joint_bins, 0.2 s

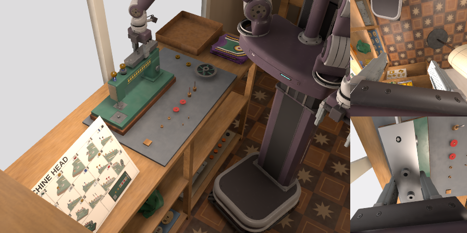R joints 44 48 15 77 0 39 -64, 407 -518 246, 0 -1 -100, -34 94 -1, 48. L joints 36 -16 41 103 0 52 -36, 294 358 432, 0 0 -100, 0 100 0, 94. Torso joints 938. Base. Camera 1072 623 1230, -41 -55 -73, -80 60 -1

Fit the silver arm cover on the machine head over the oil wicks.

128 129 129 128 128 126 128 102 128 128 128 128 128 128 128 255 128 128 128 128
